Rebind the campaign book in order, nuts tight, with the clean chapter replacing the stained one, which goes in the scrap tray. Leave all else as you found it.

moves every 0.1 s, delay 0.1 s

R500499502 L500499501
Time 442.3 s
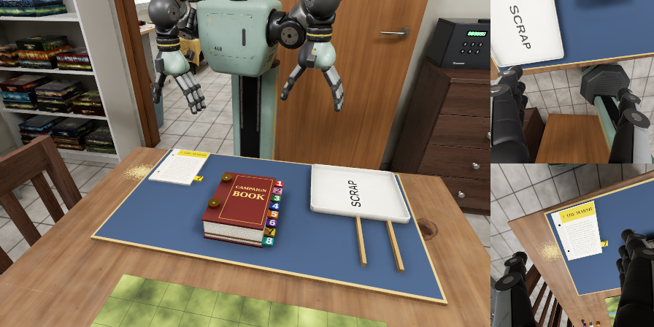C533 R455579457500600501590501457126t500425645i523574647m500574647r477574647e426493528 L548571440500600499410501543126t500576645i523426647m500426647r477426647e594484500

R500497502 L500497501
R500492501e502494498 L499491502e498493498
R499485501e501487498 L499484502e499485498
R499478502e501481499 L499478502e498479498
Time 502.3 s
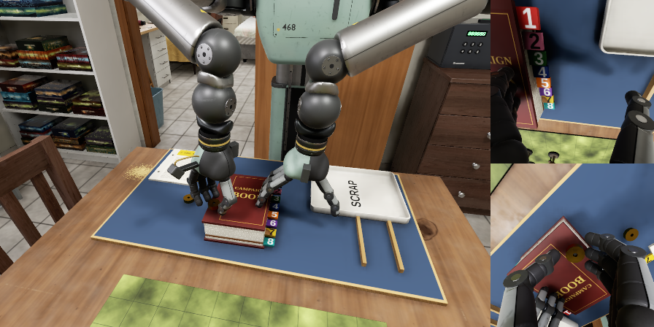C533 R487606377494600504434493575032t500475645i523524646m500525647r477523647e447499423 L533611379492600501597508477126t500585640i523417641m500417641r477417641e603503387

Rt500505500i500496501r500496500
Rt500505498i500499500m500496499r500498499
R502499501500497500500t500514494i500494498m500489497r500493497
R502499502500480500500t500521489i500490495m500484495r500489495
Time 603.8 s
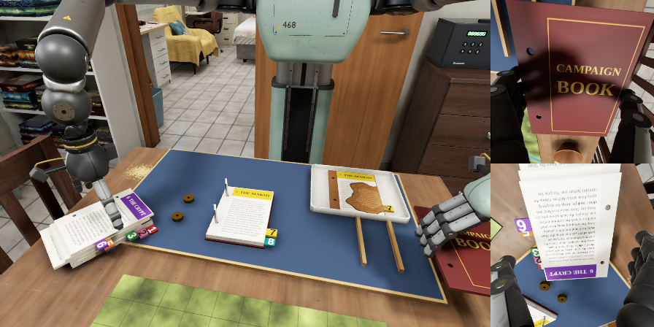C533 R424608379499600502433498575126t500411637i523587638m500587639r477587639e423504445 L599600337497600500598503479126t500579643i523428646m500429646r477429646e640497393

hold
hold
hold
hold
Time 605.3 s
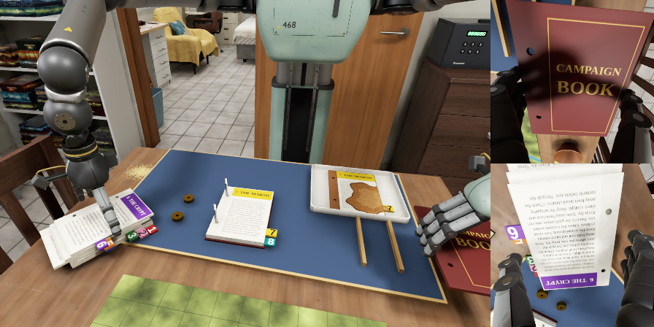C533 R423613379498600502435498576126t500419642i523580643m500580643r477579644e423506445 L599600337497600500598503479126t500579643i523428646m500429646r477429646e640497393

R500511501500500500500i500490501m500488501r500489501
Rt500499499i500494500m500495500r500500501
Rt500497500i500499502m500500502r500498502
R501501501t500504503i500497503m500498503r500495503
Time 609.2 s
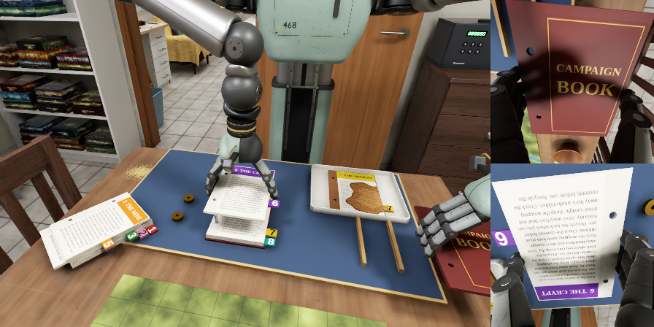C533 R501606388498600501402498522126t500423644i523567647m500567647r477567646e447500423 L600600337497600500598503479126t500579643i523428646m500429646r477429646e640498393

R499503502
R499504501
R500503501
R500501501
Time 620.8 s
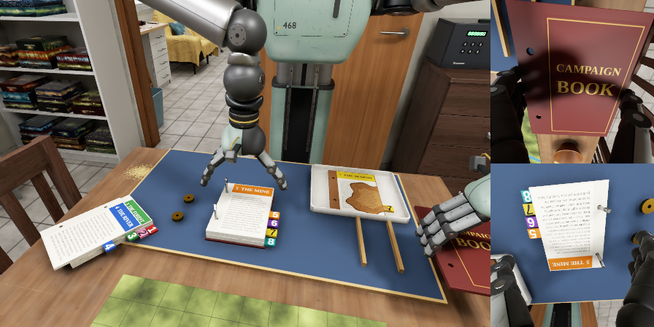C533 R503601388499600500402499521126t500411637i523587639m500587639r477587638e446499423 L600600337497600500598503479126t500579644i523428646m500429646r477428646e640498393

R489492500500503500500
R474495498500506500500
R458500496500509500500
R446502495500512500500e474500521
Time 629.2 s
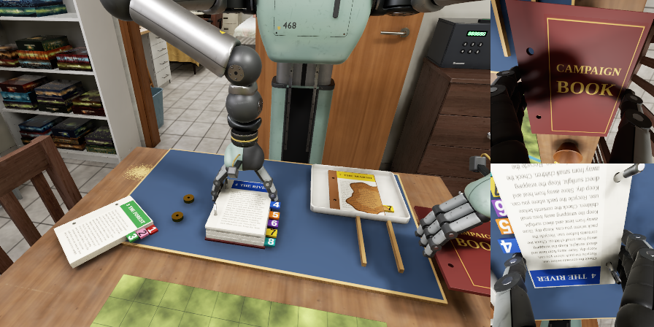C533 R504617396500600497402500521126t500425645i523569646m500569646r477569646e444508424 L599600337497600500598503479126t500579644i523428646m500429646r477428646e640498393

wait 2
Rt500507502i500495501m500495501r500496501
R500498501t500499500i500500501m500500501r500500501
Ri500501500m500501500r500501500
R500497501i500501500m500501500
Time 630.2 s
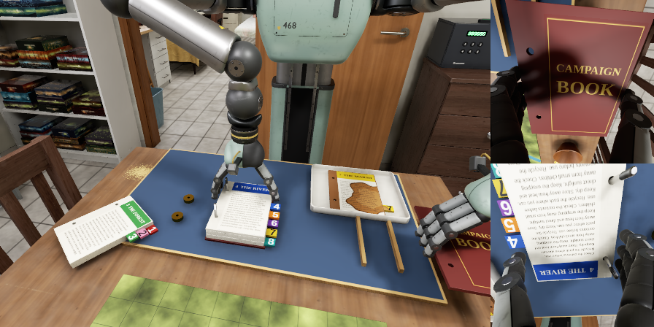C533 R504613396500600497402500522126t500423644i523571646m500572646r477572646e444507424 L600600337497600500598503479126t500579644i523428646m500429646r477428646e640498393

R479470497501504500500t500489493i500512494m500511494r500511494
R460481491501509500500t500489492i500511493m500511493r500511493
R447491488501512500500t500493495m500507495
R443498486501512500500t500497498e476497523
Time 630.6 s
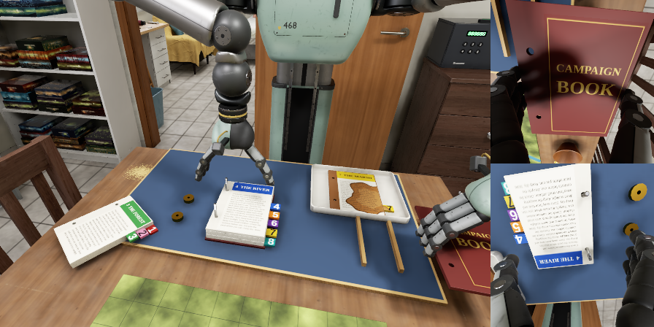C533 R495601394499600498404500528126t500414638i523583641m500583641r477583641e437500430 L600600337496600500598504479126t500579644i523428646m500429646r477428646e640498393

R443501487501512500500
R445500487500512501500t500501501
R444500487500513501500
R444501486500513500500
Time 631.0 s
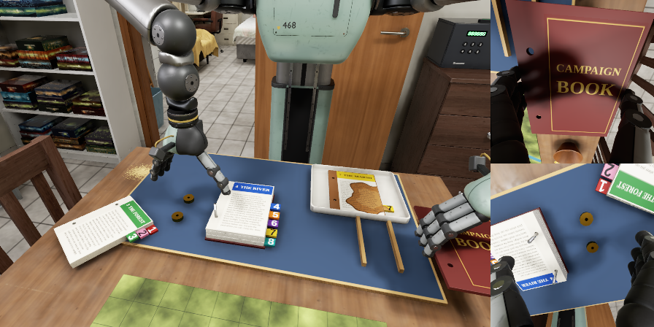C533 R470601388499600499411500545126t500411636i523587638m500587638r477587638e427499441 L599600337497600500598503479126t500579644i523428646m500429646r477428646e640498393

R443506487501512500500
R445511487501512501500
R447515487500512501500e502507496
R449517488500511501500
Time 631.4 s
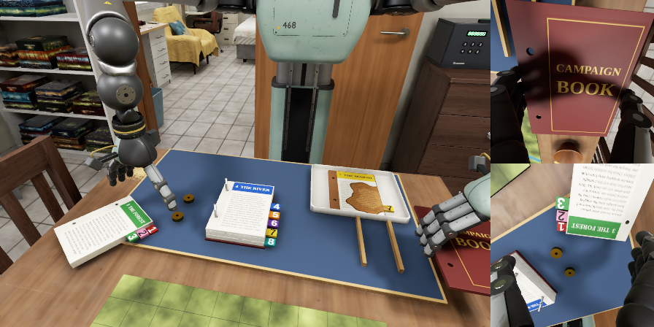C533 R445604382499600501421499561126t500412637i523587638m500587638r477587638e423502445 L599600337497600500598503479126t500579644i523428646m500429646r477428646e640498393

R454516490500510501500
R461514492500508501500
R473509493500506500500
R483506496500504500500
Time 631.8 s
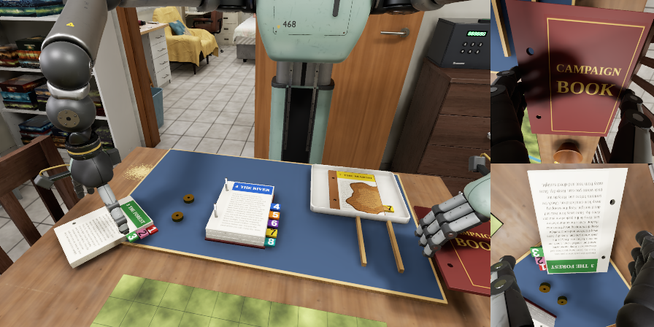C533 R425611377499600502431498572126t500412637i523587638m500587638r477587638e424506443 L599600337497600500598503479126t500579644i523428646m500429646r477428646e640497393

R493502499499502501500
hold
hold
hold
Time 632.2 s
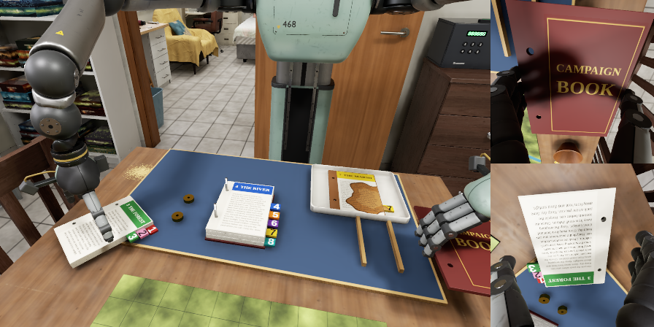C533 R420613375499600502434498575126t500412637i523587638m500587638r477587638e425508442 L599600337497600500598503479126t500579644i523428646m500429646r477428646e640497393

R500499501
hold
R501502501t500503502i500498502m500498502r500497502
R501507501t500507504i500494504m500494504r500493504
R501512501500501500500t500510506i500491506m500491506r500490506
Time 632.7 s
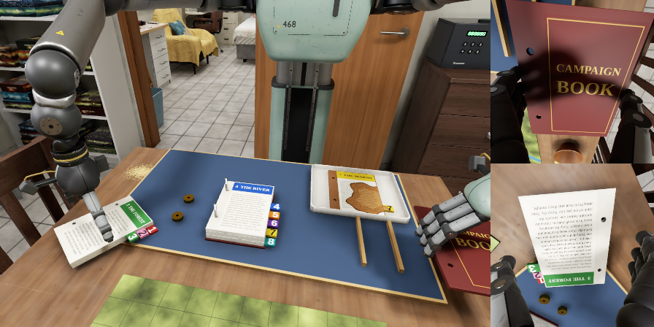C533 R420614375499600501434498575126t500412637i523587638m500587639r477587639e425508442 L599600337497600500598503479126t500579644i523428646m500429646r477428646e640497393

R501517500t500510507i500489507m500489507r500489507
R500517501t500509505i500489505m500488505r500490505
R500513501t500510503i500488503m500488503r500490503
R500507501t500511501i500489501m500489501r500490501
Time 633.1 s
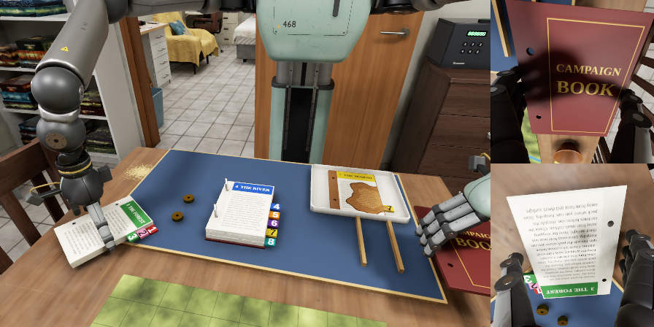C533 R420621375499600502435498576126t500422644i523576646m500575646r477575646e427512440 L599600337497600500598503479126t500579644i523428646m500429646r477428646e640497393

R501502501t500503500i500499500m500499500r500499500
Rt500500501i500498502m500498502r500498502
R501500502t500506504i500495503m500495503r500495503
R500500503t500511505i500492503m500491503r500491503
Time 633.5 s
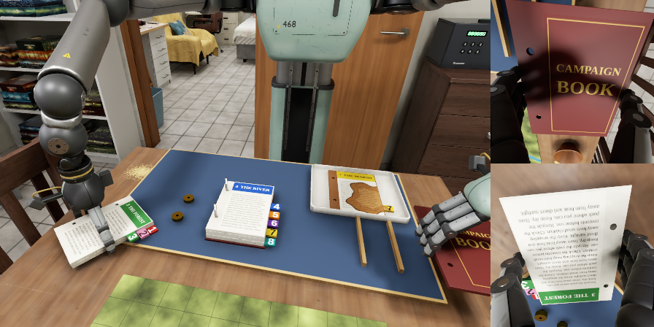C533 R420623375499600502435498576126t500425644i523571646m500572646r477572646e427513439 L599600337497600500598503479126t500579644i523428646m500429646r477428646e640497393

R499500503m500492502r500493502
Rt500515505i500491501m500490501r500490501
Rr500491501
R500496502t500516505
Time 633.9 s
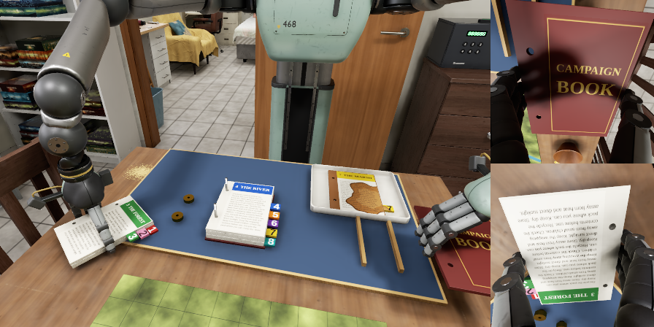C533 R420623375499600501435498576126t500425645i523569647m500569647r477569647e427513440 L599600337497600500598503479126t500579644i523428646m500429646r477428646e640497393

R501489502m500492502r500493502
R506480502500499500500
R516473503500496500500
R529469504500493500500
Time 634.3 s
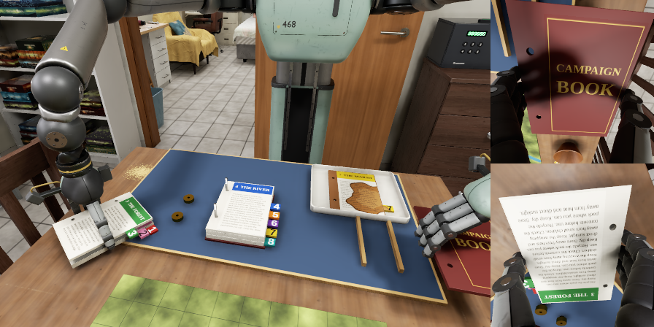C533 R420620376499600501434498576126t500425645i523569646m500569646r477569646e425511441 L599600337497600500598503479126t500579644i523428646m500429646r477428646e640497393

R543466506500491500500
R552470507500489500500
R558475508501487500500
R560483508501486500500e512488487
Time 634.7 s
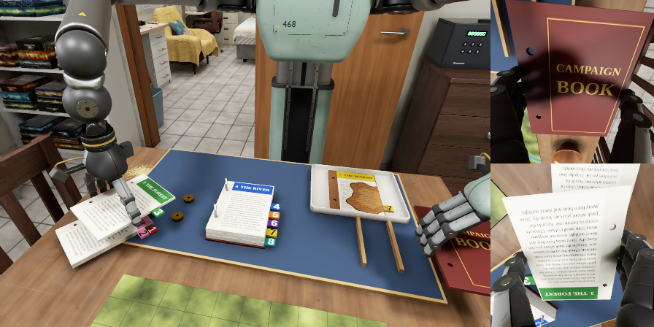C533 R434607377498600501426498568126t500426645i523569646m500569646r477569646e424503444 L599600337497600500598503479126t500579644i523428646m500429646r477428646e640497393

R561492507500486500500e515493483
R562498509500486499500e518498480
R562499509500486499500e521497478
R562499509500486500500e525499475
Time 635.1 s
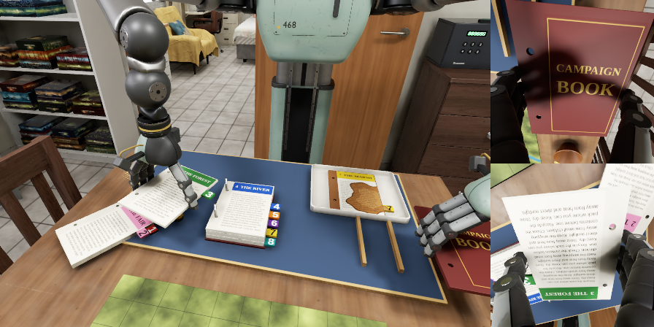C533 R464601381498600501412498548126t500426645i523569646m500569646r477569646e429499438 L599600337497600500598503479126t500579644i523428646m500429646r477428646e640497393

R562498508500486500500e528501474
R559499508501487499500e531502474
R552501507501488499500e530502477
R538506506500491500500e525503482
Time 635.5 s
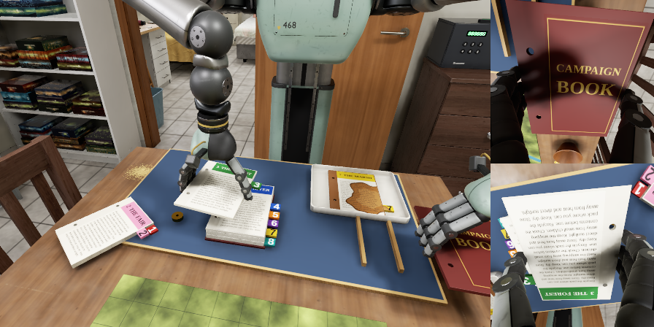C533 R491601384498600501404498529126t500426645i523569646m500569646r477569646e441499427 L600600337497600500598503479126t500579644i523428646m500429646r477428646e640498393

R517512503e513508490
R504511502
R499505501500500499500
hold
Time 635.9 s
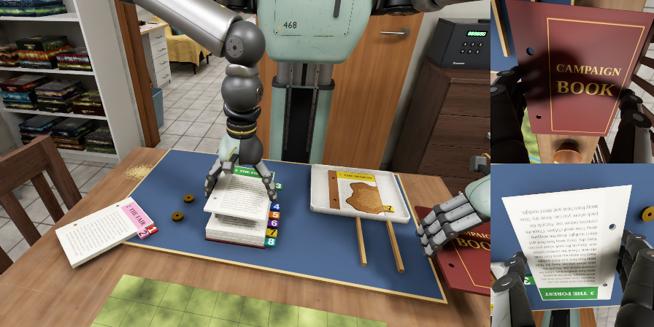C533 R501605385497600501402497521126t500426645i523569646m500569646r477569646e448501422 L600600337496600500598504479126t500579644i523428646m500429646r477428646e640497393

hold
hold
R500499501500500498500
R499499500500500495500
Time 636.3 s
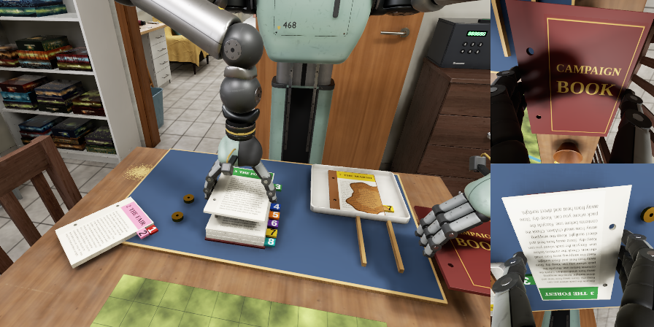C533 R501606385498600501402498521126t500426645i523569646m500569646r477569646e447501422 L600600337497600500598503479126t500579644i523428646m500429646r477428646e640498393

R499501500500500495500
R499503501
R500503502500500499500
hold
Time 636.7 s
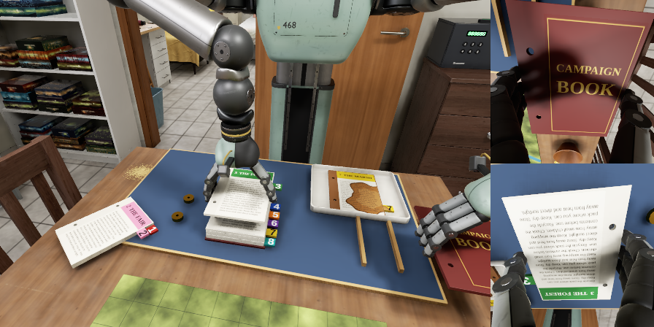C533 R501607385503600501402503521126t500426645i523569646m500569646r477569646e444503424 L599600337497600500598503479126t500579644i523428646m500429646r477428646e640498393

Rt500514505i500491503m500491503r500492502
hold
R499499501
R499501501
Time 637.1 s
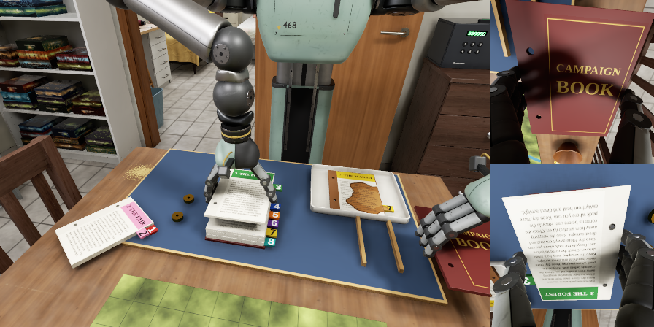C533 R501607385504600501402504521126t500425645i523568647m500568647r477569647e444503424 L600600337497600500598503479126t500579644i523428646m500429646r477428646e640498393

R500505501
R500510501
R500513501
R499513501499500500500
